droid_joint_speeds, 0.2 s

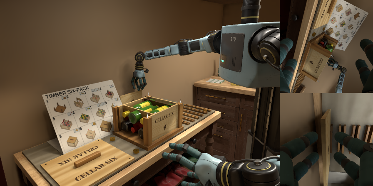R joints 65 71 -74 64 -98 75 39, 491 -569 174, 8 -7 -99, -69 72 -11, 24, tips 19 -20 131, 19 20 131, -19 20 131, -19 -20 131. L joints -33 34 27 103 -65 64 -66, 390 330 166, 61 -73 -31, 48 3 87, 100, tips 19 58 131, 19 -58 131, -19 -58 131, -19 58 131. Torso joints 860. Base. Camera 507 841 533, -2 -96 -27, -100 3 -3

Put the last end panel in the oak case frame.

[-0.17, -0.12, -0.04, -0.16, 0.02, -0.22, -0.04, 0.78, 0.000, 0.000, 0.000, 0.000, 0.000, 0.000, 0.000, 0.000, 0.000, 0.000, 0.000, 0.000, 0.00, 0.00, 0.00, 0.00, 0.00, 0.00, 0.00, 0.10, 0.000, 0.000, 0.000, 0.000, 0.000, 0.000, 0.000, 0.000, 0.000, 0.000, 0.000, 0.000, 0.000, 0.000, 0.000, 0.00]
